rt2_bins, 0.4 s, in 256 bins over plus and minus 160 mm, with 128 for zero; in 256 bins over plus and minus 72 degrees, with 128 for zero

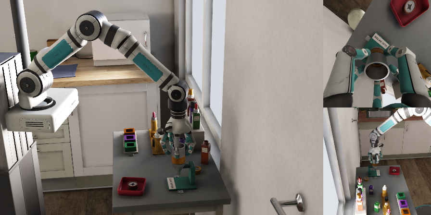R 653 -67 160, 0 0 -100, 2 100 0, 61, tips 0 -39 146, 36 -12 147, 23 31 147, -22 31 146, -37 -12 146. Camera 789 -1593 968, -12 92 -38, 99 12 -2

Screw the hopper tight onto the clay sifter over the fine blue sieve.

0 128 128 128 128 128 209 160 128 129 128 125 129 127 127 126 127 128 128 128 129 129 128
